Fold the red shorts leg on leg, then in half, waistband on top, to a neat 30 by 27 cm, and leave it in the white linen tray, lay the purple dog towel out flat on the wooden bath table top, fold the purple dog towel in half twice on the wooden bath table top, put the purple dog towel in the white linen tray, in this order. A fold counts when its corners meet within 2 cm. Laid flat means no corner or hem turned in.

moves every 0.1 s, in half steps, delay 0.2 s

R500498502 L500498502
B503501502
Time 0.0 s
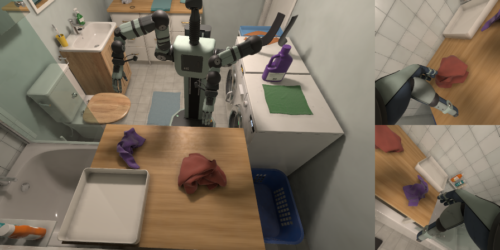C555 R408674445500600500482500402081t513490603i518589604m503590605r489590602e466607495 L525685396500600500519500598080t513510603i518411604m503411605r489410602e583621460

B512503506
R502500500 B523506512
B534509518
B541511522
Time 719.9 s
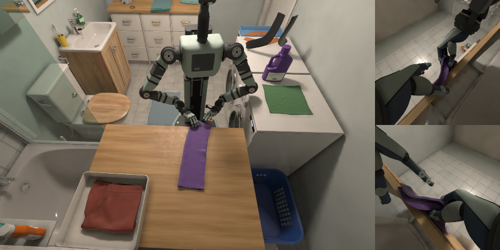C555 R515747425542558430530418450003t514532605i518550606m503545607r489539602e429716474 L533756437457555428528583547079t517472607i521384587m503376591r486382586e618721493

Rt505541474i498475487m501487491
Rt506544469i498473485m501484490
hold
Rm498484491
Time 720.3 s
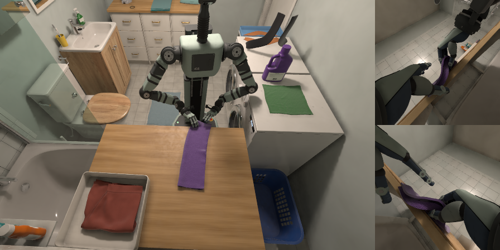C555 R515748425542558431530419450000t515535605i518549606m506547606r490541603e429716474 L533756437457555428528583547079t517472607i521384587m503376591r486382586e618721493

hold
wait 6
R500494500500502500500
R498488498
R496482498502502502500
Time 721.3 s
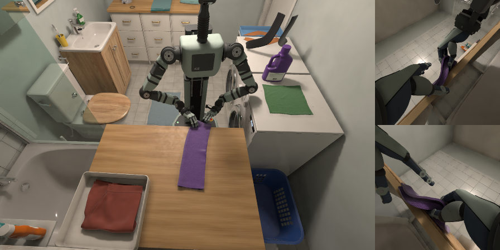C555 R515747425542558430530419450000t514535605i517549606m505547606r490541603e429716474 L533756437457555428528583547079t517472607i521384587m503376591r486382586e618721493

R494480497504502502500
R494478497504502502500
R496478498504502502500
R496482498
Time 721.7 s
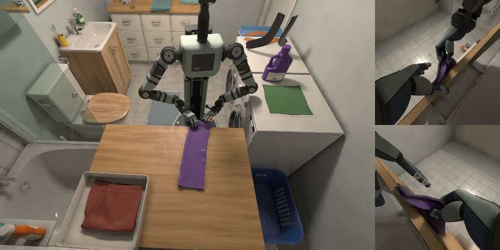C555 R514744424540560431530420448000t514535605i517549606m505547606r490540603e427714473 L533756437457555428528583547079t517472607i521384587m503376591r486382586e618721493

R496486498502502500500
hold
hold
R500498502
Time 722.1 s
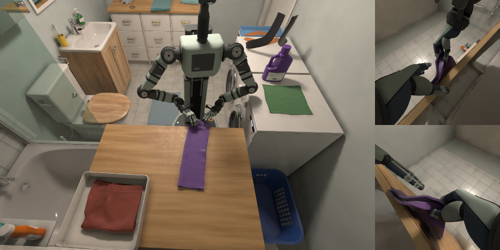C555 R514741423539562432530422446000t514535605i517549606m505547606r490540603e426713472 L533756437457555428528583547079t517472607i521384587m503376591r486382586e618721493

hold
L500498500
L500500498
L502500496
L503500494
L503500490
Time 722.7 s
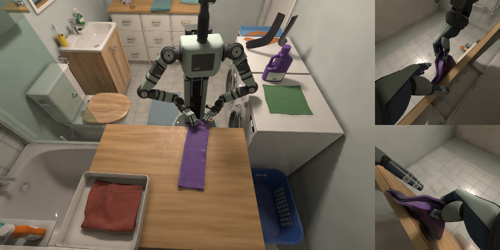C555 R514740423539562432530421446000t514535605i517549606m505547606r490540603e426713472 L533756437457555428529583547079t517472607i521384587m503376591r486382586e618721492

L503500486
L505500486
L505500486
L504500484
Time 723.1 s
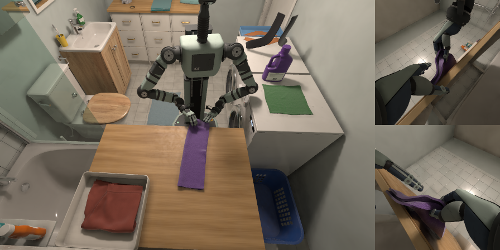C555 R514740423539562432530421446000t514535605i517549606m505547606r490540603e426713472 L534756434457555428528583547079t517472607i521384587m503376591r486382586e618720491

L504498484
L504494484
L504492484
L501490488
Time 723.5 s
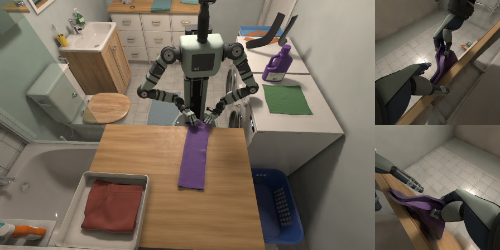C555 R514740423539562432530421446000t514535605i517549606m505547606r490540603e426713472 L535756431457555428529583547079t517472607i521384587m503376591r486382586e618719489

L501488494e506496503
L500486498
L502484502
L502480502
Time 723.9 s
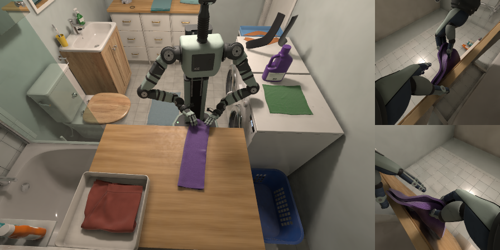C555 R514740423539562432530421446000t514535605i517549606m505547606r490540603e426713472 L535754428457555428528583547079t517472607i521384587m503376591r486382586e619719489

L500480502
L498480500502500500500
L498480500502500498500
L500482500
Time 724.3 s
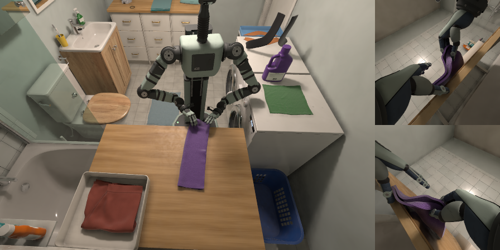C555 R514741423539562432530421446000t514535605i517549606m505547606r490540603e426713472 L535750428457556429528583548079t517472607i521384587m503376591r486382586e621717488

L500484498502500498500
L500486498
L500488500
L500492500
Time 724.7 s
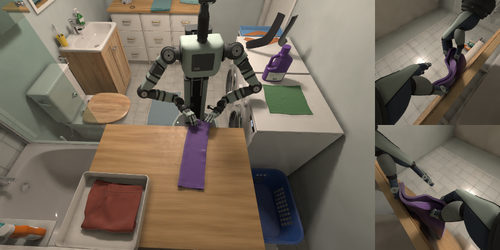C555 R514740423539562432530421446000t514535605i517549606m505547606r490540603e426713472 L535747427458557430529582549079t517472607i521384587m503376591r486382586e622715487

hold
L500498502
hold
hold
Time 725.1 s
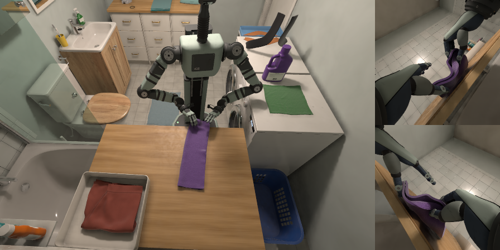C555 R514740423539562432530421446000t514535605i517549606m505547606r490540603e426713472 L535745427458558430530582549079t517472607i521384587m503376591r486382586e623715487

Li499504504m500506505r501505505
Li498513510m500514510r502516512
Li497516512m500518512r502516511
Li498517510m500518510r501517510
Li500518508m499519508r500519508
Li502518507m498520506r498519506
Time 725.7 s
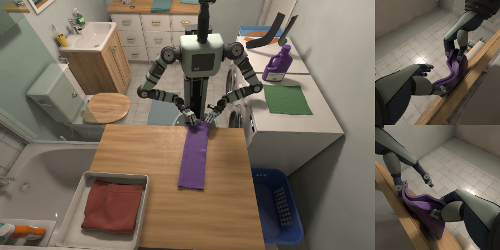C555 R514740423539562432530421446000t514535605i517549606m505547606r490540603e426713472 L535745427458558430530582549065t517472607i519397598m503391602r488397597e623715487

Li501519505m499520505r499519505
Lt500499499i500518503m500520502r500519502
Lt500494498i499518502m501520501r501519501
Li499515501m501520499r502519499
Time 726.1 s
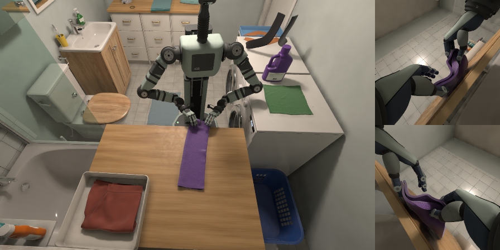C555 R514740423539562432530421446000t514535605i517549606m505547606r490540603e426713472 L535745427458558430530582549041t517472607i520420606m502416610r487420605e623715487

Lt500496498i499514500m501519497r502519497
Li499515499m501518496r502514497
Li499515498m500515496
Lt495500500i499509498m500507498r500504499
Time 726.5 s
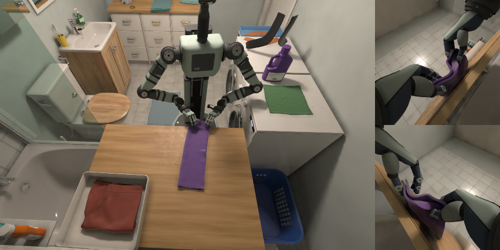C555 R514740423539562432530421446000t514535605i517549606m505547606r490540603e426713472 L535745427458558430530582549016t517467605i519438607m503438609r489441604e623715487

Lt495499501i499508499m500506499r500506500
Lt496497500i500508499m500506499
Lt498495500r500506500
Lt499492499i500509498m500507499r500506499
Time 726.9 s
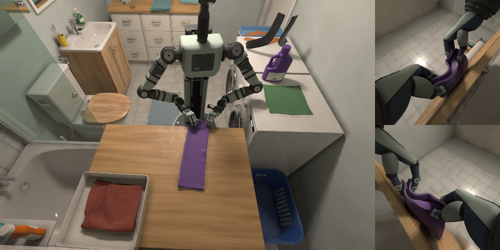C555 R514740423539562432530421446000t514535605i517549606m505547606r490540603e426713472 L535745427458558430530582549004t515468605i518450606m503450606r489451602e623715487

Lt499496499i499509498m500507499r500506499
Li499504499m501507499r500506500
Lt499493498i499505498m501505498
Lt501470490i498513495m501507496
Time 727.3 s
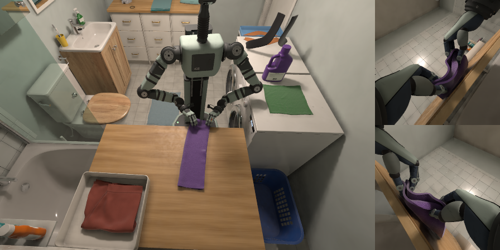C555 R514740423539562432530421446000t514535605i517549606m505547606r490540603e426713472 L535745427458558430530582549003t514470607i518454607m502455607r489459602e623715487

Lt504454478i498521489m501511493
Lt507447466i498527484m501515490
Lt508449466i498530483m502517490
hold
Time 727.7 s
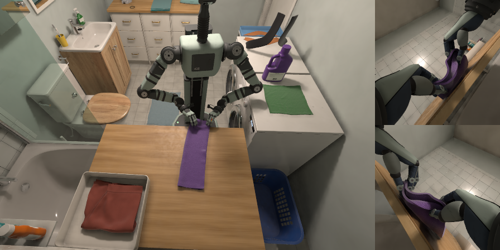C555 R514740423539562432530421446000t514535605i517549606m505547606r490540603e426713472 L535745427458558430530582549000t513467606i517453607m503455607r489462603e623715487

hold
hold
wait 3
R498492500502500502500 L500488498504500498500
R496484496506500505500 L499476494509500495500
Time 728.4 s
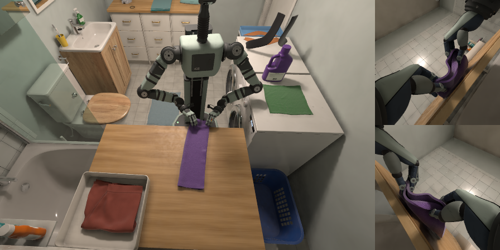C555 R514740423539562432530421446000t514535605i517549606m505547606r490540603e426713472 L535745427458557430530582549000t515465606i519453607m502456607r489462602e623715487

R495476489510500505500 L499464488511502493500
R493468487511498507500 L498454482513502491500
R490460481513498509500e473460485 L496444476517502490500
R490456477515498510500e472454483 L497440472519504488500
